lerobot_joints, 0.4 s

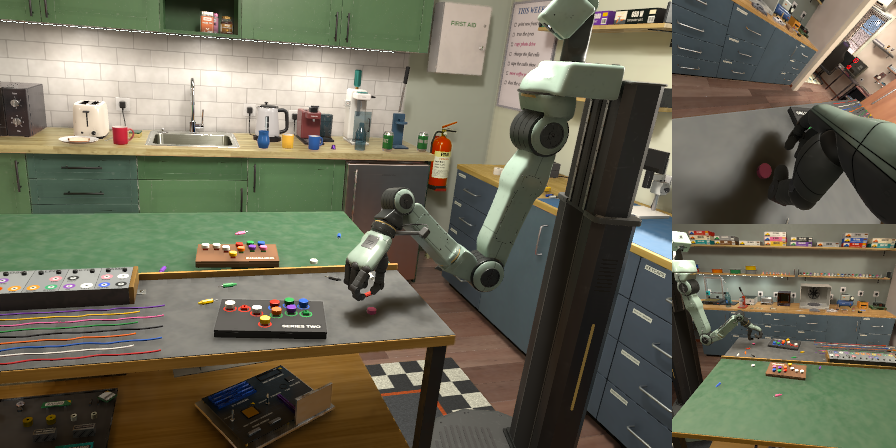R joints -13 8 125 22 -100 -27, 507 192 44, 1 1 -100, 64 77 1, 17, tips 22 31 128, 23 82 131, 8 53 89, -13 49 79. Torso joints 607. Base. Camera 613 1391 630, -1 -95 -31, -100 -1 7
{"j1.pos": -13.0, "j2.pos": 8.0, "j3.pos": 124.8, "j4.pos": 22.0, "j5.pos": -100.4, "j6.pos": -27.1, "grip.pos": 15, "thumb_x.pos": 22.5, "thumb_y.pos": 31.3, "thumb_z.pos": 128.4, "index_x.pos": 22.8, "index_y.pos": 81.8, "index_z.pos": 130.5, "middle_x.pos": 8.2, "middle_y.pos": 52.7, "middle_z.pos": 89.2, "ring_x.pos": -13.5, "ring_y.pos": 48.7, "ring_z.pos": 79.5, "t1.pos": 606.7, "forward.pos": 0.0, "left.pos": 0.0, "turn_left.pos": 0.0}

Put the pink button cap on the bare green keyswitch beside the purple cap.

{"j1.pos": -14.0, "j2.pos": 3.7, "j3.pos": 125.9, "j4.pos": 18.9, "j5.pos": -96.9, "j6.pos": -24.6, "grip.pos": 15, "thumb_x.pos": 22.6, "thumb_y.pos": 31.2, "thumb_z.pos": 128.4, "index_x.pos": 22.7, "index_y.pos": 81.8, "index_z.pos": 130.5, "middle_x.pos": 8.2, "middle_y.pos": 52.9, "middle_z.pos": 88.9, "ring_x.pos": -13.5, "ring_y.pos": 48.9, "ring_z.pos": 78.9, "t1.pos": 606.7, "forward.pos": -0.1, "left.pos": 0.0, "turn_left.pos": 0.0}
